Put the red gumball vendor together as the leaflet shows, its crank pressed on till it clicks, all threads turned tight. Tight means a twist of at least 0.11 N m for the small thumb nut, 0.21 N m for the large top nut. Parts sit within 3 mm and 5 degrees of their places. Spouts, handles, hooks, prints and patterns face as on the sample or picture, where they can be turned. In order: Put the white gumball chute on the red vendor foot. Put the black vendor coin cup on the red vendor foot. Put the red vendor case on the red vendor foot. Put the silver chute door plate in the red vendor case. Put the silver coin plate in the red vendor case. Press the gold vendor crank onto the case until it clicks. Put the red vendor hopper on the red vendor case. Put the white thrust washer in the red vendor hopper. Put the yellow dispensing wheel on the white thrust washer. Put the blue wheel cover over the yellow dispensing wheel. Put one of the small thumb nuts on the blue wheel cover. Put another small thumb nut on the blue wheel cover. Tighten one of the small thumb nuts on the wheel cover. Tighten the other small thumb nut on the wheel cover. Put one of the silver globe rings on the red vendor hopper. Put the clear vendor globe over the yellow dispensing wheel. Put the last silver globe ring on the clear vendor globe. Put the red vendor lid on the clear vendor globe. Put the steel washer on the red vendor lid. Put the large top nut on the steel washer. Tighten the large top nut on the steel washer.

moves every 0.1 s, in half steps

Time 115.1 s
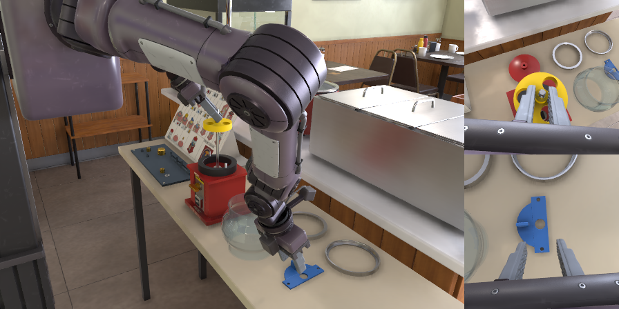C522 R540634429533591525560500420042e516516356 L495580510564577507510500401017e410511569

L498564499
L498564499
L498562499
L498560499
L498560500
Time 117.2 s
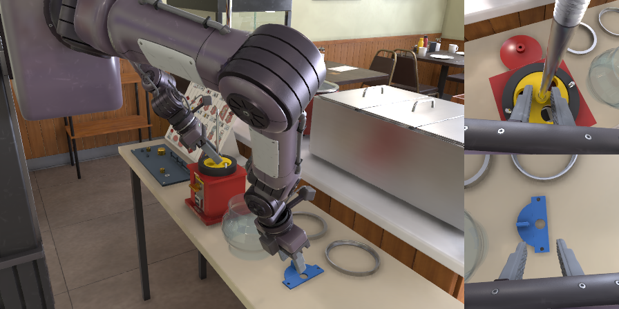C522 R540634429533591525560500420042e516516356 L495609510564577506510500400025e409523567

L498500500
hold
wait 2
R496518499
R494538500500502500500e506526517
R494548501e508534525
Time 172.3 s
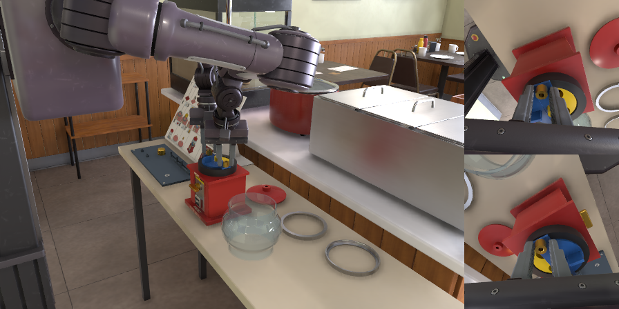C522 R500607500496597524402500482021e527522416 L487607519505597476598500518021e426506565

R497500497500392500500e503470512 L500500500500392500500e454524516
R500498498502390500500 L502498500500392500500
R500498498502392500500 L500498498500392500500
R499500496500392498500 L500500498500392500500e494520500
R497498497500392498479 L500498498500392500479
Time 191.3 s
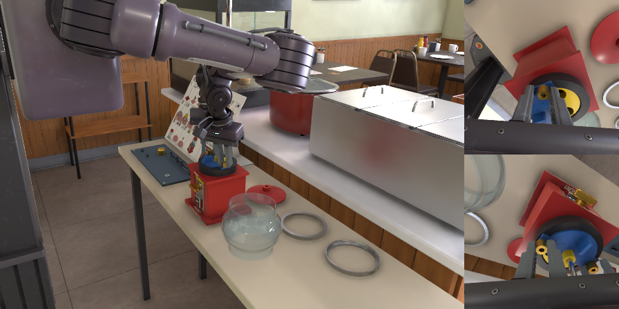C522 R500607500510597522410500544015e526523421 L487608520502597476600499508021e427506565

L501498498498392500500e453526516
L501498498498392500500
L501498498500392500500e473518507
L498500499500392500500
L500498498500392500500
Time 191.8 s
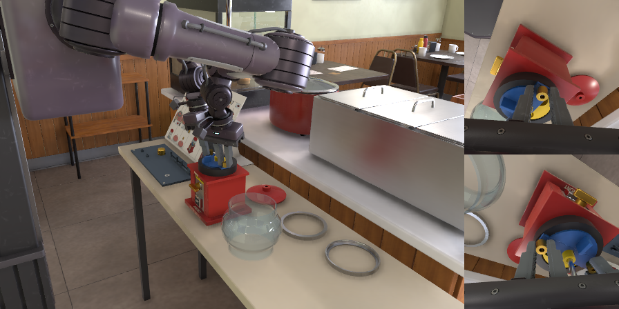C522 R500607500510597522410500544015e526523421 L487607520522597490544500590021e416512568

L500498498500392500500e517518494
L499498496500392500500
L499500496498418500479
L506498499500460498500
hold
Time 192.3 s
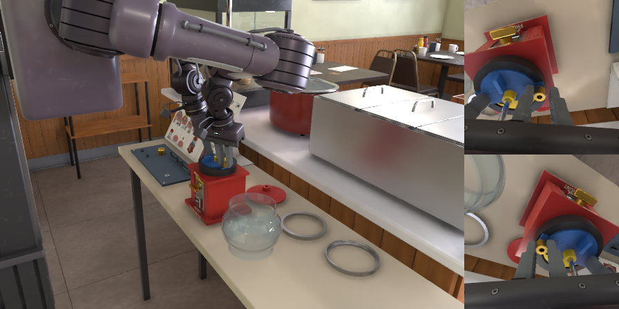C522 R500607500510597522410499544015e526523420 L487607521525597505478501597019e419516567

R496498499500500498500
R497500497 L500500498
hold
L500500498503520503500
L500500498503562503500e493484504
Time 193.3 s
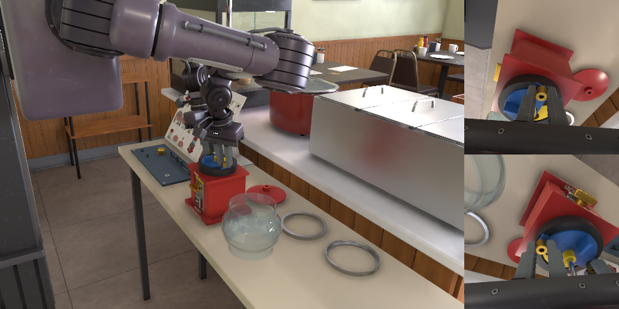C522 R500607500511597522410500544015e526523421 L487607520516597482574500567014e417511568

L496500493500600500500
L497500495500600500500
L495500495502602500500
L495498495502602500500e562476476
L495498497502600500500
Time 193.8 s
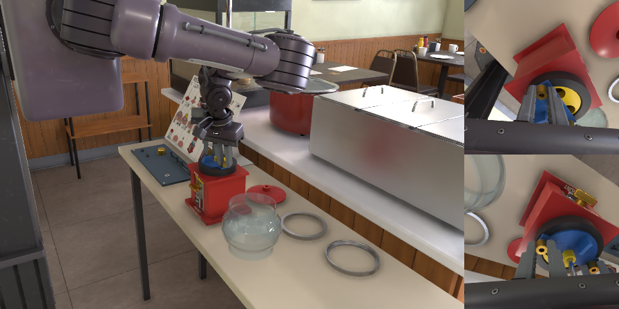C522 R500607500511597522410500544015e526524421 L487607520495597476598500480014e429505564

L496498499500578500500
L496498499500538500500
hold
hold
R500498498500500500510 L496498499500502500510
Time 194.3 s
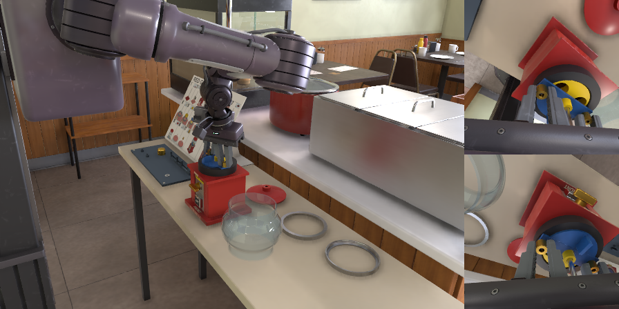C522 R500607500511597522410500544015e526524421 L487607520490597478590499455015e435503561

hold
hold
hold
hold
hold
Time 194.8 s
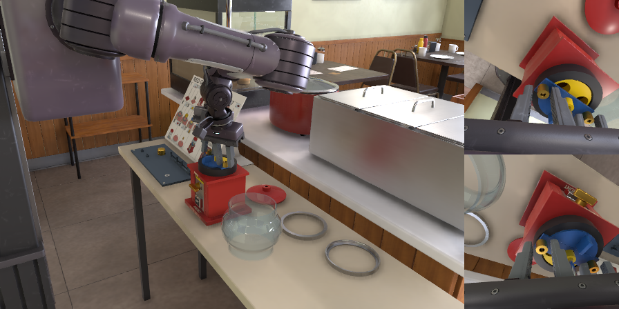C522 R500607500511597522410500544025e526524421 L487607520489597478589500455025e435503561

hold
hold
L500500498
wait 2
R497478497 L500478498
R501456496502500500491e506472499 L496454499502500500505
R519438485502494500500e518438481 L484428502
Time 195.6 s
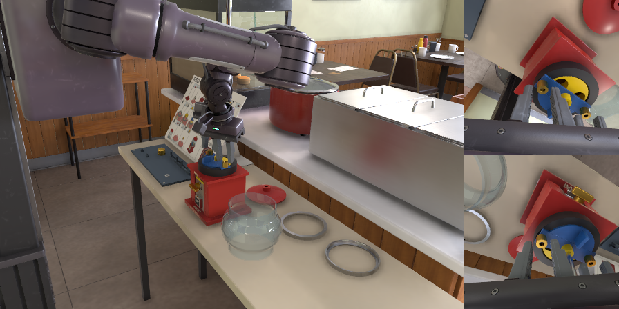C522 R500603500511597522410500544025e527521421 L487603520489597478589500455025e433500562

R537436468504488499500e523438451 L469412502
R560462452506486500500e520468416 L463406491
R576494441504484501500 L467408475500502500500
R583518437504484501500 L484432463501512489500
R584532439506486499500 L503462456504524476500e487476499
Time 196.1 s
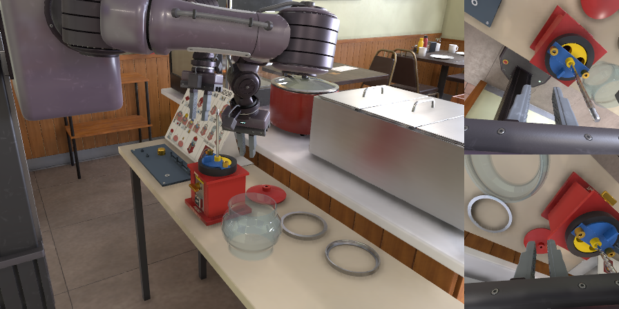C522 R517596487507596528405498532016e531512399 L479580516493598480587496452030e422490565

R580542442506486499500 L517490461507532469500
R577546445506484499500 L523508467510536466500
R573552446506484499500 L525520477511536464500
R572556449508484498500 L525528485513536464500
R570558449508486498500 L525532492516536465500
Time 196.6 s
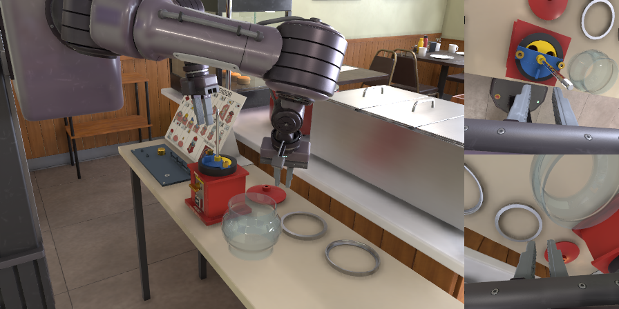C522 R539610472503594534402497517016e528516380 L486582509519597488562478425030e422489565

R566560450505486497500 L522534496520536464500
R564566453505484497500 L521534501522536465500
R561570456508484498500 L519534501523534467500e497524505
R557570458507486496500 L517534504525534467500e493526506
R552566462505488497500 L516534504526532466500
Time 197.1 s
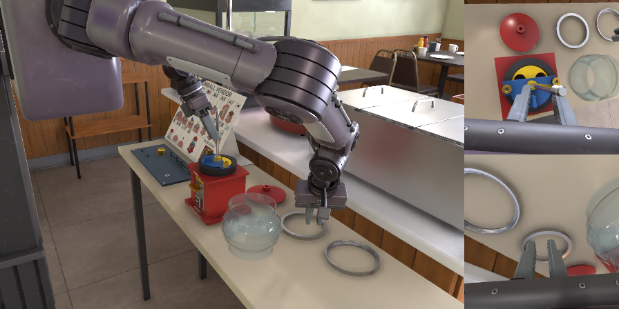C522 R557629459500592540400499503016e526522377 L493592509546589496526482405030e421496566

R542552469505490497500 L512534505527530468500e476550510
R528536479503492497500 L510532506527528470500e466562513
R512518489 L504532507522518480500e469560510
L499530504512508489500e480548503
L499518502505504495500e490526501
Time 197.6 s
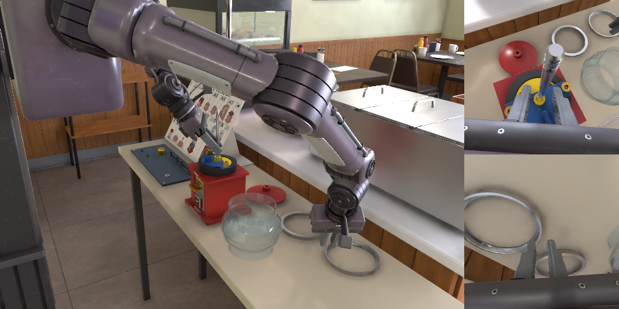C522 R564638454499591542400500497016e525526380 L495602510564577502504500400030e415510569

hold
hold
hold
hold
hold
R497498503
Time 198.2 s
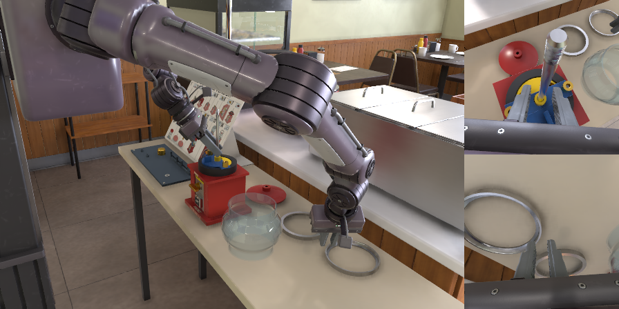C522 R564638454499591542400500497016e525526380 L495603510564577502503501400030e414511569

hold
hold
R498498500
hold
L498500499
L498508499
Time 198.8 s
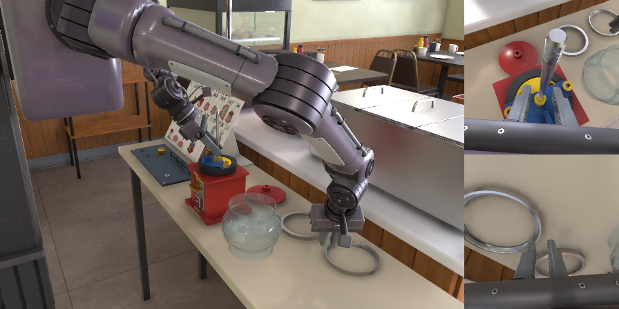C522 R564638455499591542400500497016e525527381 L495603510564577502503500400030e414511569

L498516499e496518501
L498518499498500500500e493524498
L496516501e494518500
L498508500
hold
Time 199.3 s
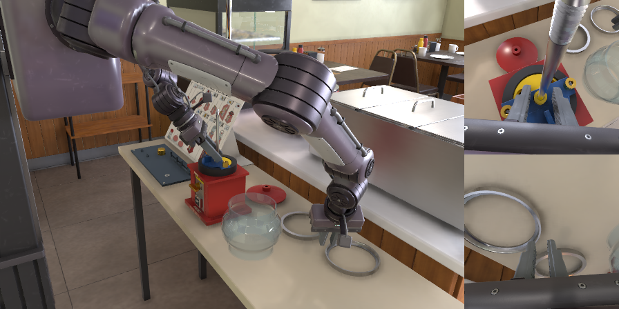C522 R564638455499591542400500497016e525527381 L495607510564577502503500400030e413515568

hold
L498498499500500498470
hold
L496500501500500500500
hold
hold
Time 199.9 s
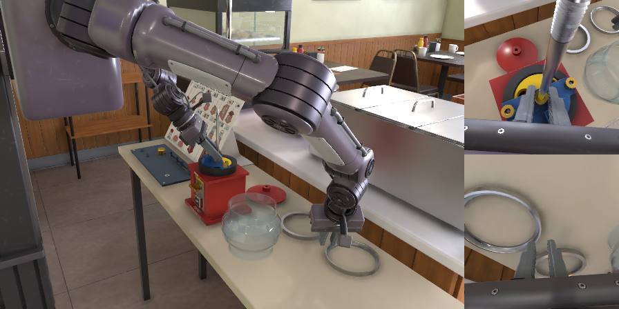C522 R564638455499591542400500497016e525526381 L495607510564577502503500400017e413515568

hold
hold
L498498499
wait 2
L498498499500494500500
L498498499500490500500
L498498499500490500500
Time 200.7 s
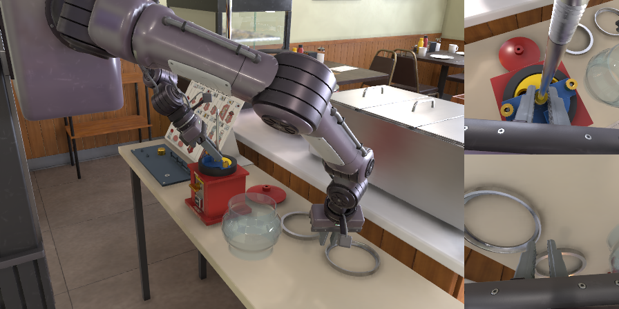C522 R564638455499591542400500497016e525526381 L495607510564577505508500400017e414516568

L498498499500490498500
hold
L498498499500498500510
hold
hold
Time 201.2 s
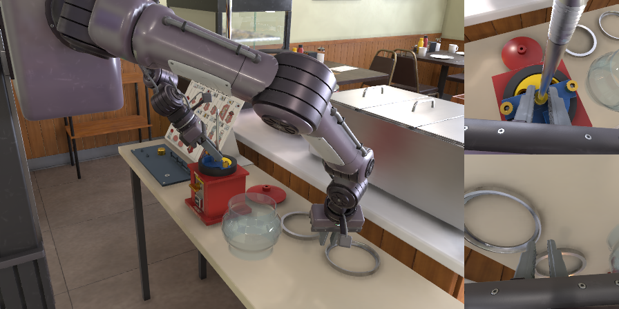C522 R564638455499591542400500497016e525526381 L495606510564577508512500401025e415517568

hold
hold
hold
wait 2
L496502501
L497502503
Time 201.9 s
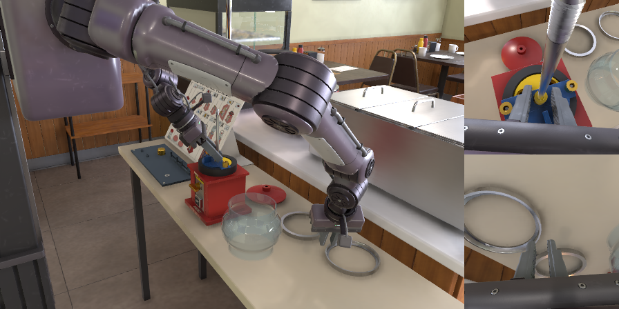C522 R564638455499591542400500497016e525526381 L495607510564577508512500401027e415517568

hold
hold
hold
R498518499
R498538499
R498538499
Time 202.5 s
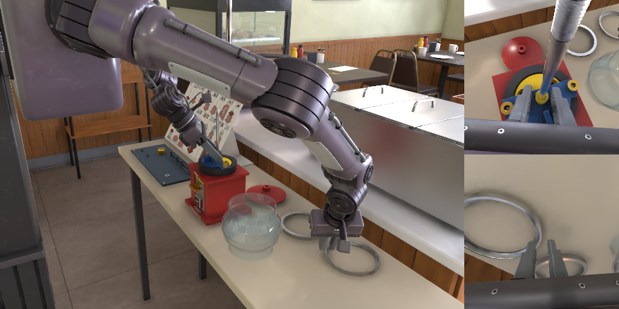C522 R564642454499591542400500497016e525529383 L495607510564577508512500401027e415517568

R498526500
R498512500
hold
R498498499
R498498499500500500484
hold
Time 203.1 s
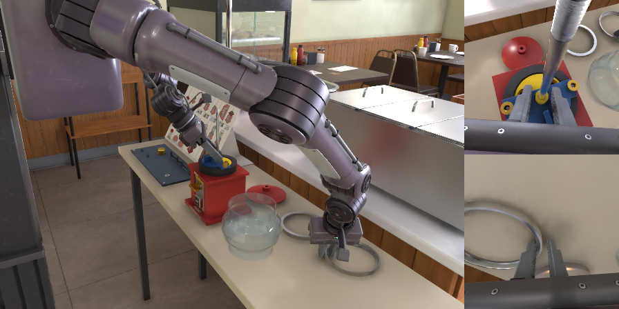C522 R564646455499591542400500497016e525532385 L495607510564577508512500401027e415517568

hold
hold
hold
hold
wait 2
R496474499 L485484498
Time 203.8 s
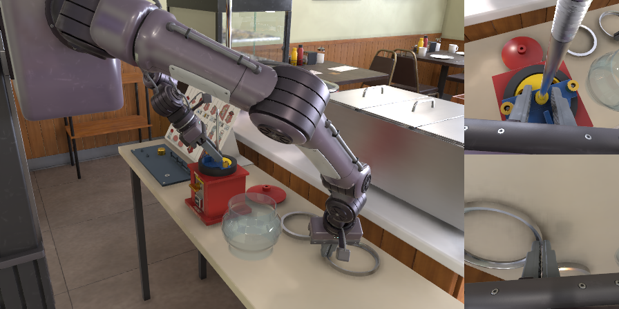C522 R564646455499591542400500497003e525532385 L495607510564577508512500401027e415517568

R490448502500496500500 L470466497
R478424512502492500500e508456475 L454450497500504502500
R462412520500490500500e508450475 L443444502501508506500
R451408525500488500500e504454474 L440458530503516512500
R442412531500486500500e501464479 L441478560506522517500
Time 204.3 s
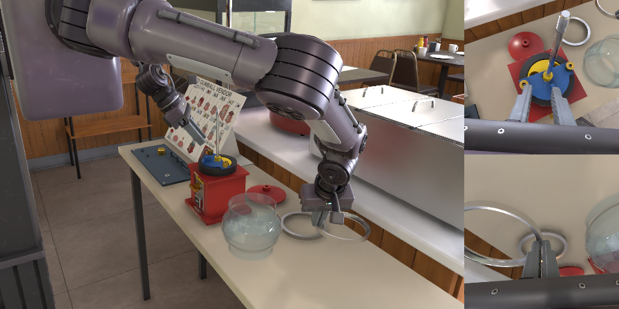C522 R555624459495590542401500489003e526520376 L482595514559580503503502400027e400510571

R439416534500488500500e503468489 L449500581507526519500
R437420535500488500500 L457516589504526517500
R435422535500488500500 L464522594503526518500
R435424535500488500500 L468524593503528518500
R433426536500488502500 L469524590502528516500
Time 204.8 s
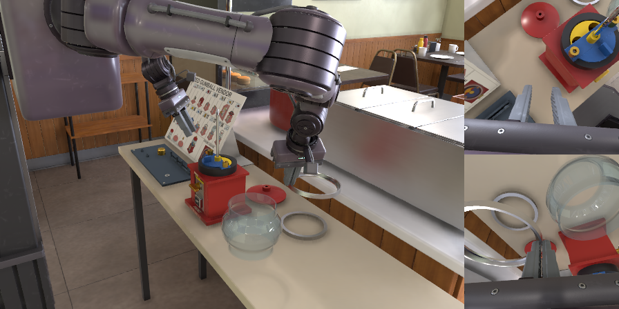C522 R538602469491591542403501478003e526512373 L471599539544589493476504403027e377505568

R431428536500486502500 L469524588502528514500
R429428539500486500500 L468522587502528514500
R429430539500488500500e512476530 L469520582501526512500
R427432539500488500500e513472536 L473514565501522510500
R426432540500488500500e512474540 L480506542500516506500e514496505
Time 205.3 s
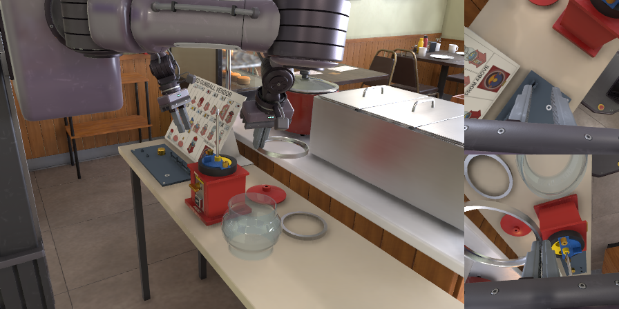C522 R518583481486591540406500466003e528506378 L463605561531594484454500411027e375505567

R425434538500488500500e511476545 L488500519e512494505
R425436538500488500500e511474553 L497498503500502502500
R423440538500488500500e511476557
R422442541500486500500e507474566
R420446543500486502500e503472569 L500498498
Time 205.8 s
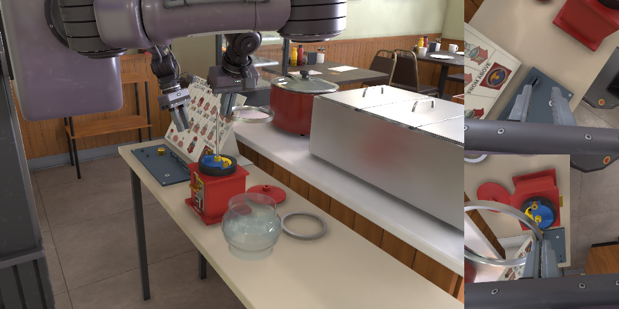C522 R497566492481591538411500455003e531498393 L463605562530594483452499412027e375505568

R418452544500488502500
R416470544502488500500
R418494542502488500500
R447540526500492500500
R480582509500496500500
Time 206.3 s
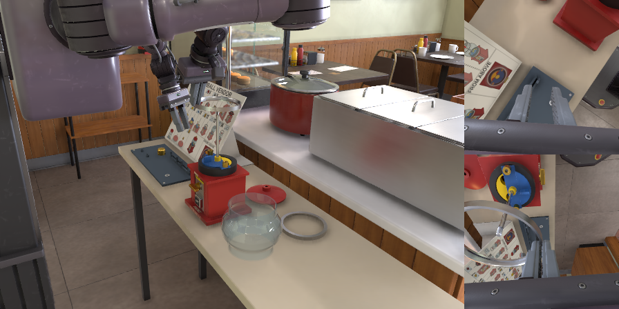C522 R478568503478591535415500447003e530497413 L462605563530594483452499412027e375505568

R498602499e504556509
R503606495e500552506 Le507498502
R501602496502500500500e498550507
R497594497
R497574497
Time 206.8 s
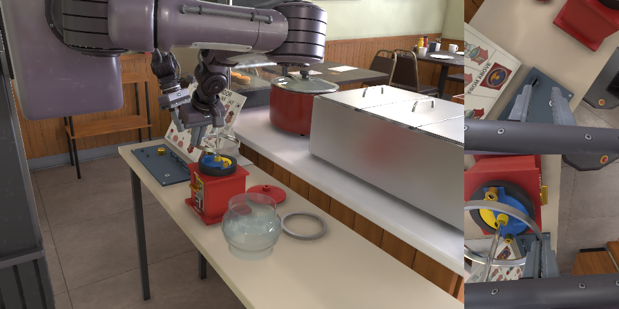C522 R479595503477591536416500446003e529511415 L463605562530594483452500412027e376505568

R499552496
R501526496
hold
hold
hold
hold
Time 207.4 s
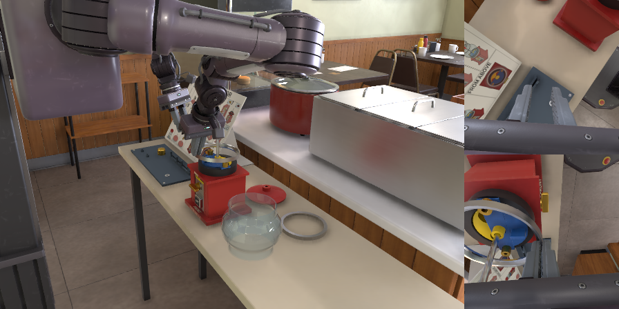C522 R479601503477591536416500446003e529515415 L463605562530594483452499412027e376505568

hold
L499498496
R501498496 L500498494
hold
hold
hold
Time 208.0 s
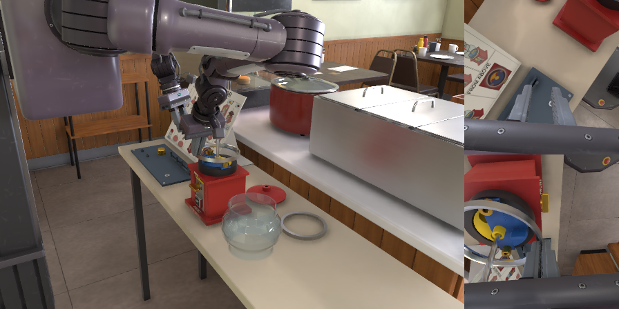C522 R479600503477591536416500446003e529515415 L463605562530594483452500412027e376505568

R500502498503500497500
R500506498507500494500
R499508496505500495500
R500508498503500497500
R500510498
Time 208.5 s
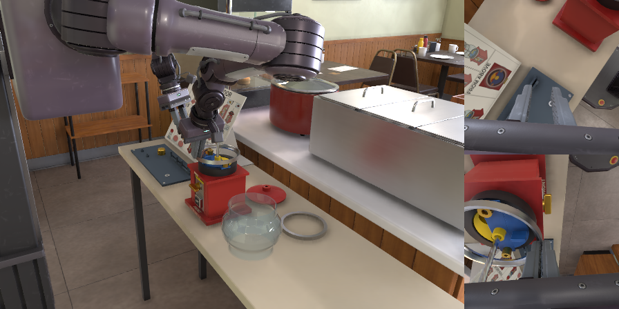C522 R479603503480590539416505446003e529517415 L463605562530594483452499412027e376505568

R500510498
hold
R499500496
hold
hold
R500506498
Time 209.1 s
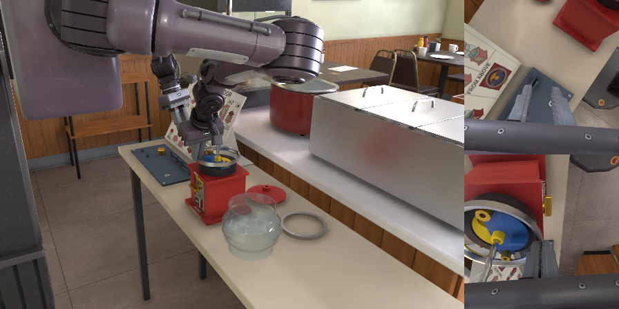C522 R479604503480590539416505446003e529518414 L463605562530594483452499412027e376505568

R500512498
R499512496
R499512496
R500510498
R500508498
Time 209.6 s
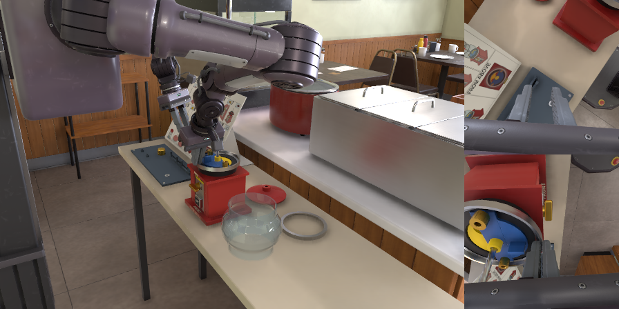C522 R479608503480590539416505446003e528520415 L463605562530594483452499412027e376505568

hold
hold
hold
R500498498497500505500
R500500498494500510500
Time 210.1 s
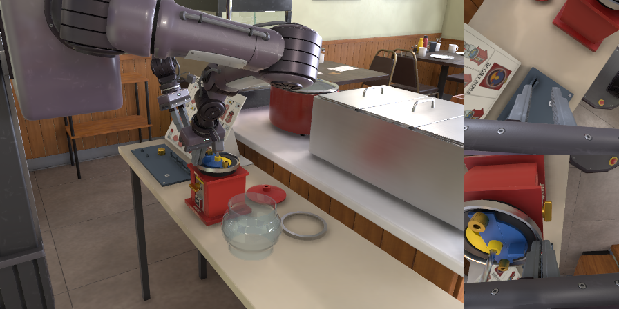C522 R479608503478590538416502446003e528520415 L463605562530594483452499412027e376505568

R501500498494500510500e500496506
R501500498494500508500
R500500498497500505500
hold
hold
hold
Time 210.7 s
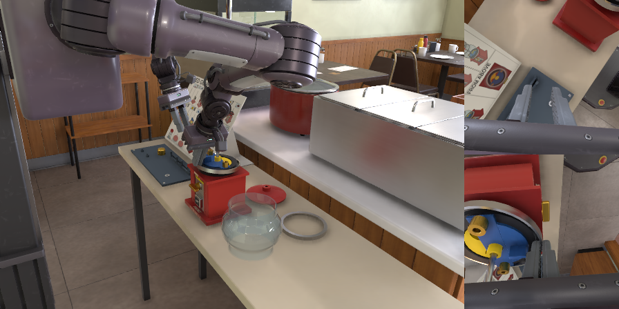C522 R479609503473590535416496446003e528520416 L463605562530594483452499412027e376505568

hold
R499500496
R499502496
hold
hold
R499502496500500500510
R499502496500500500507
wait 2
